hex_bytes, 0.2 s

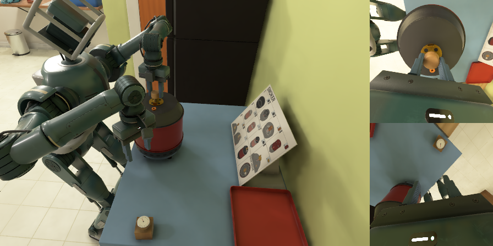R -127 499 486, 0 100 0, -69 0 -72, 58. L -106 493 805, 1 100 1, 94 0 -35, 36. Base. Camera 803, 2 62 78, 100 -2 0

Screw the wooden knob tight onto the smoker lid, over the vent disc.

8008008008008008007987FF8017FA80F819CDBFF3800800800
